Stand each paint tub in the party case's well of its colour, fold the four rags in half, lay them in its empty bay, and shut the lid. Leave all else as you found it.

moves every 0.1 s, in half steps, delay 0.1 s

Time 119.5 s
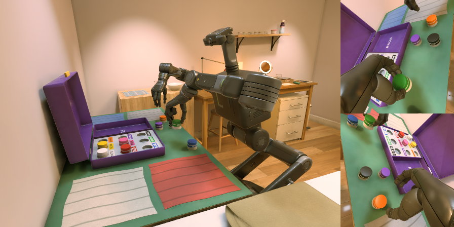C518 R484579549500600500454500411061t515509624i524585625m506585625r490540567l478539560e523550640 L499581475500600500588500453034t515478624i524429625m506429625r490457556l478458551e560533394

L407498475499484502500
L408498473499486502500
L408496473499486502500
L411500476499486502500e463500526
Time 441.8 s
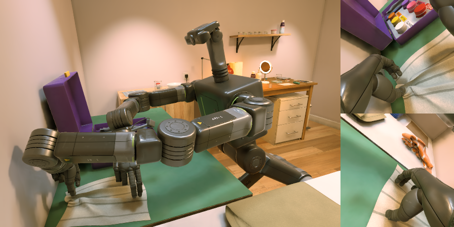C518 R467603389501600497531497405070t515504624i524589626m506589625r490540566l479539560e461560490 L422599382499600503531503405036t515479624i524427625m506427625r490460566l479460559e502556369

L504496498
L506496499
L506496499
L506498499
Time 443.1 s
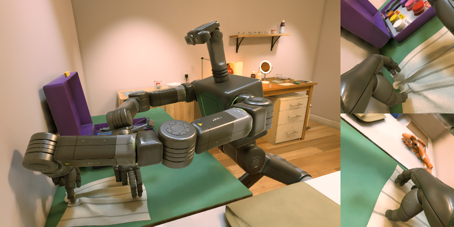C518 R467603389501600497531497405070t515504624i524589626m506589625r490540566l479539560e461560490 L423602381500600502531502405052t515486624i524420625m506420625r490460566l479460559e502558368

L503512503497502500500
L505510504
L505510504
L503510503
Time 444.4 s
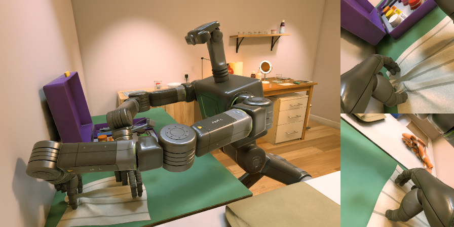C518 R467603389501600497531497405070t515504624i524589626m506589625r490540566l479539560e461560490 L423606381500600501530501405058t515488624i524415625m506415625r490460566l479460559e502560368

Lt500528497i500483500m500474498
Lt501530493i500485499m500475497
Lm500491500
Lt501507497i500495498m500501501
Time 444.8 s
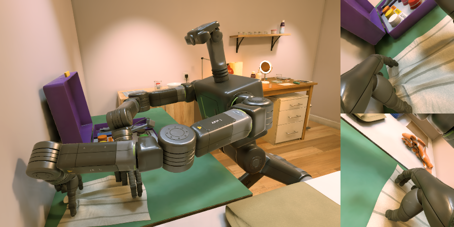C518 R467603389501600497531497405070t515504624i524589626m506589625r490540566l479539560e461560490 L423607380500600501530501405096t516520619i524396625m506387623r490460566l479460559e502560368

Lt499494503i500497499m500506502
Lt499490505m500505502
Lt499492504m500505502
Li500499500m500505501
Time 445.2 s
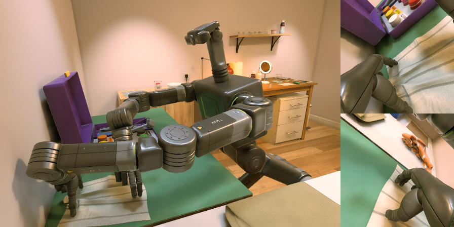C518 R467603389501600497531497405070t515504624i524589626m506589625r490540566l479539560e461560490 L423607381500600501530501405096t515514623i524393624m506391625r490460566l479460559e502560368

hold
Li500501500m500505500
Lm500505501
Lm500505501
hold
Lm500505501
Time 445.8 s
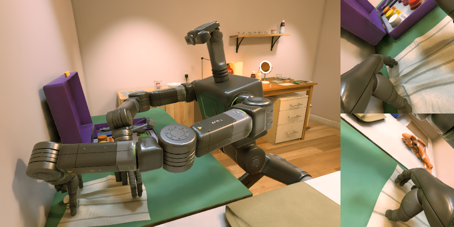C518 R467603389501600497531497405070t515504624i524589626m506589625r490540566l479539560e461560490 L423607381500600502530502405096t515512623i524394624m506393625r490460566l479460559e502560368

hold
L502500504t501499500
Lm500505501e496494507
Lm500505501
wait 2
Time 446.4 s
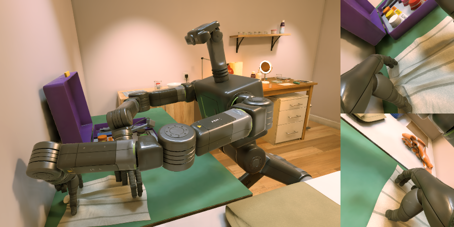C518 R467603389501600497531497405070t515504624i524589626m506589625r490540566l479539560e461560490 L423607381500600502530502405096t515512623i524394624m506394625r490460566l479460559e502559368

Lt499500500
hold
hold
hold
L503500503
hold
hold
hold
hold
hold
hold
Lm500503501
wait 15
Lm500503500
hold
hold
Lm499502501
hold
hold
hold
hold
hold
hold
hold
Lm500503500
hold
hold
hold
Lm500502501
hold
Lt501500500
hold
hold
hold
hold
Lt499500500
hold
hold
L502490504
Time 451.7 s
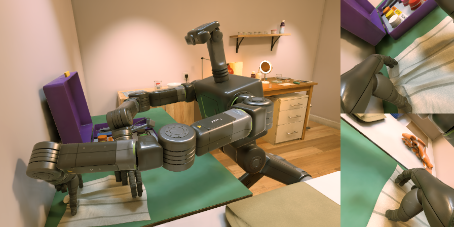C518 R467603389501600497531497405070t515504624i524589626m506589625r490540566l479539560e461560490 L423607381500600502530502405096t515512623i524394624m506394625r490460566l479460559e502559368

L502478504
L502468504
L503464503m500499499
L505472504
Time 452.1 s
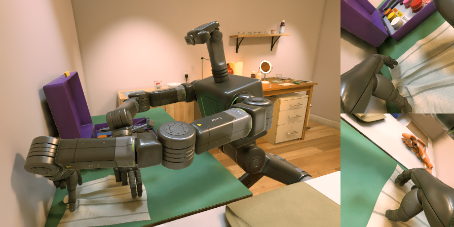C518 R467603389501600497531497405070t515504624i524589626m506589625r490540566l479539560e461560490 L422602381500600501530501405096t515512623i524394624m506395626r490460566l479460559e502557368

hold
Lm500499500
hold
hold
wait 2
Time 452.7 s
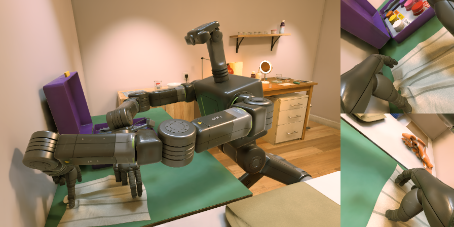C518 R467603389501600497531497405070t515504624i524589626m506589625r490540566l479539560e461560490 L423600381500600501530501405096t515512623i524394624m506394625r490460566l479460559e502556368

hold
Lt500491502i500510501m500506500
Lt500485502i500516501m500512500
Li500515501m500513500
Li500513500m500512500
Lt500496500i500513500m500512500
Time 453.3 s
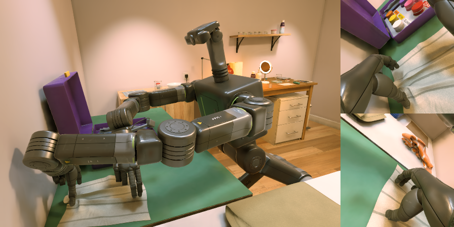C518 R467603389501600497531497405070t515504624i524589626m506589625r490540566l479539560e461560490 L423601381500600501530501405076t515499625i524410625m506406625r490460566l479460559e502556368

Li500512500m500512500
Lt500499498i500505500m500512500
Lt500494499i500503500m500505500
Lt500489500m500505500
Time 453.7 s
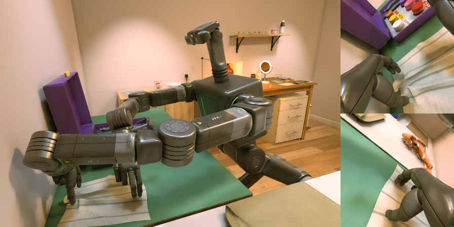C518 R467603389501600497531497405070t515504624i524589626m506589625r490540566l479539560e461560490 L423601381500600501530501405059t515495625i524422625m506420625r490460566l479460559e502556368

Lt500489500
Lt501493500i500505500m500506500r500500499
Lt500499500i500501500m500501500r499500500
Lt500497500i500502500m500501500r499500500
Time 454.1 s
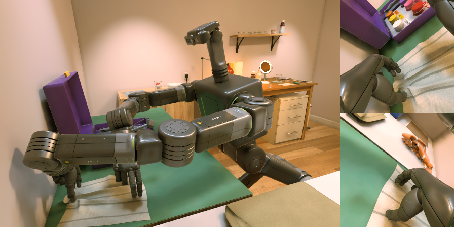C518 R467603389501600497531497405070t515504624i524589626m506589625r490540566l479539560e461560490 L423601381500600501530501405044t515484624i524425625m506425625r490460566l479460559e502556368

Lt500499500i500498500m500498500r500500501
Lr501500500
L503498500
hold
hold
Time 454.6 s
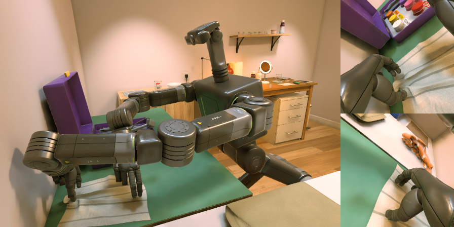C518 R467603389501600497531497405070t515504624i524589626m506589625r490540566l479539560e461560490 L422601381500600501530501405044t515483624i524424625m506424625r490460566l479460559e502556368

hold
hold
hold
L504496501
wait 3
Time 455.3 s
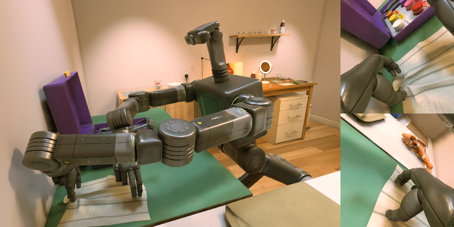C518 R467603389501600497531497405070t515504624i524589626m506589625r490540566l479539560e461560490 L423600380500600501530501405044t515483624i524424625m506423625r490460566l479460559e502556368

hold
L504498501
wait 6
L503496503
hold
hold
L503498503
hold
L503506503502498501500
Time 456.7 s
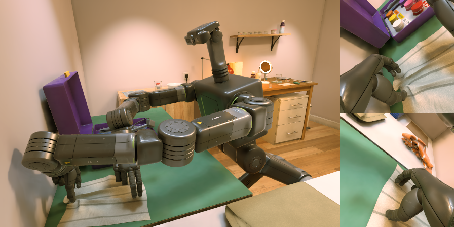C518 R467603389501600497531497405070t515504624i524589626m506589625r490540566l479539560e461560490 L423601380500600501530501405044t515483624i524424625m506423625r490460566l479460559e502556368

L504512501
L504516501
L505514504502500501500
L505514504
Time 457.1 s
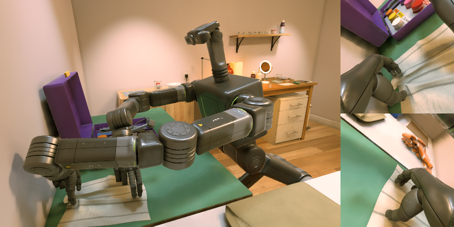C518 R467603389501600497531497405070t515504624i524589626m506589625r490540566l479539560e461560490 L423603380499600502531502405044t515483624i524424625m506423625r490460566l479460559e503558367

L503512503
L503512503
L502510504
hold
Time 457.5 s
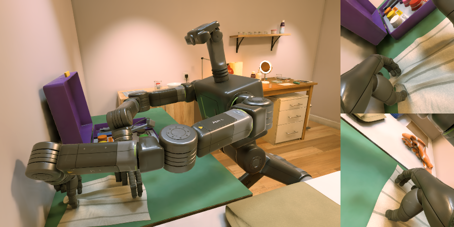C518 R467603389501600497531497405070t515504624i524589626m506589625r490540566l479539560e461560490 L423606380499600503531503405044t515483624i524424625m506423625r490460566l479460559e503560367

hold
Lt500499500
L503504503
hold
hold
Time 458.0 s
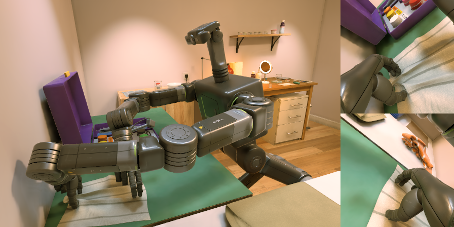C518 R467603389501600497531497405070t515504624i524589626m506589625r490540566l479539560e461560490 L423606380499600502531502405044t515483624i524424625m506423625r490460566l479460559e503560367

Lt500494500i500505500m500505500
Lt500489500i500511500m500511500
L503504503503500500500t500488500i500512500m500512500
Lt500498500
Lt501483497i499506499m500505498r500500499l500500499
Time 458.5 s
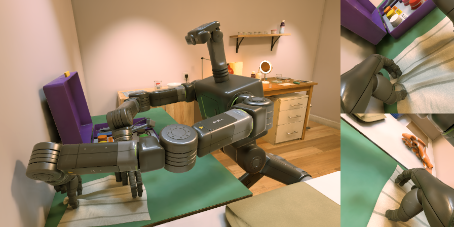C518 R467603389501600497531497405070t515504624i524589626m506589625r490540566l479539560e461560490 L423606379499600502532503405030t515480625i524434625m506434625r490460566l479460559e503560367

Lt503469490i498511496m500511495r500500497l500500497
Lt504458484i498515494m499515493
L502502507504500501500t504467486i498514495r500500497
L503500503t501479491m499511496r500500497l501499498
